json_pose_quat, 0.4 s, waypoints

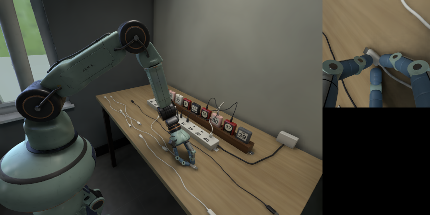R 438 -309 17, 3 -71 -71, -3 71 -71, 12, tips 0 -14 146, 13 7 146, -12 6 146. Base. Camera 29 -621 556, 53 70 -48, 81 -59 3
{"arm": {"position": [0.438, -0.309, 0.017], "rotation": [0.010, -0.022, 0.924, -0.382], "gripper": 0.012, "thumb": [0.000, -0.014, 0.146], "index": [0.013, 0.007, 0.146], "middle": [-0.012, 0.006, 0.146]}, "base": [0.000, 0.000, 0.000]}

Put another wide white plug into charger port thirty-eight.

{"arm": {"position": [0.438, -0.309, 0.014], "gripper": 0.015, "thumb": [0.000, -0.015, 0.146], "index": [0.013, 0.008, 0.147], "middle": [-0.014, 0.009, 0.147]}}
